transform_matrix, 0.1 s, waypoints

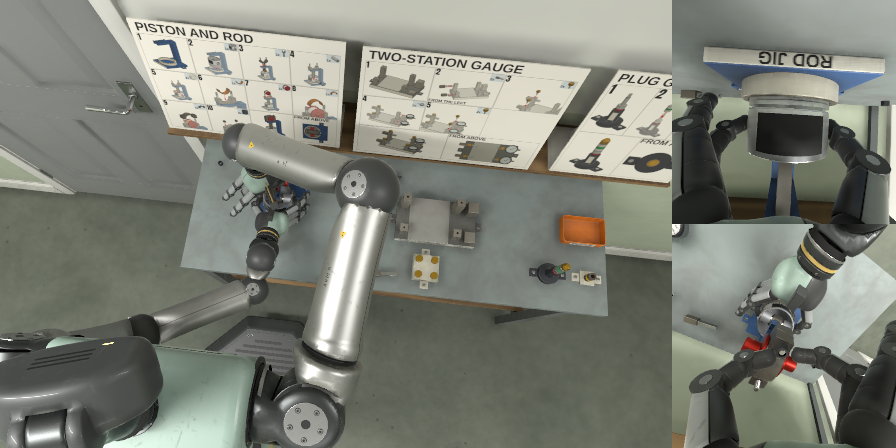R 534 -55 219, 1 1 -100, -55 84 0, 15, tips 0 -17 129, 23 102 130, 0 15 131, -23 103 129. L 568 -60 55, 87 -2 -49, 2 100 1, 77, tips 0 52 145, 23 -78 145, 0 -43 144, -23 -77 145. Base. Camera 160 -266 1307, 27 3 -96, 11 -99 0
right matrix: -0.837 -0.547 0.005 0.534 -0.547 0.837 0.007 -0.055 -0.008 0.003 -1.000 0.219; gripper: 0.015; thumb: 0.000 -0.017 0.129; index: 0.023 0.102 0.130; middle: 0.000 0.015 0.131; ring: -0.023 0.103 0.129
left matrix: -0.495 0.024 0.869 0.568 0.018 1.000 -0.017 -0.060 -0.869 0.007 -0.495 0.055; gripper: 0.077; thumb: 0.000 0.052 0.145; index: 0.023 -0.078 0.145; middle: 0.000 -0.043 0.144; ring: -0.023 -0.077 0.145
base: 0.000 0.000 0.000

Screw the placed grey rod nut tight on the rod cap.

right matrix: -0.679 -0.734 0.008 0.534 -0.734 0.679 0.007 -0.056 -0.011 -0.001 -1.000 0.219; thumb: 0.000 -0.018 0.129; ring: -0.023 0.102 0.129
left matrix: -0.506 0.023 0.862 0.567 0.017 1.000 -0.017 -0.061 -0.862 0.006 -0.506 0.056; gripper: 0.062; thumb: 0.000 0.038 0.144; middle: 0.000 -0.022 0.141
